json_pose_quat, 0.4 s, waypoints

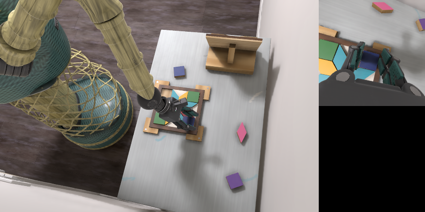R 639 -563 51, 51 -26 -82, -45 -89 0, 48. Camera 600 -919 1077, -6 41 -91, 96 -24 -17
{"arm": {"position": [0.639, -0.563, 0.051], "rotation": [0.071, 0.927, -0.221, 0.294], "gripper": 0.048}}

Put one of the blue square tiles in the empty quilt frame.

{"arm": {"position": [0.638, -0.563, 0.050], "gripper": 0.058}}
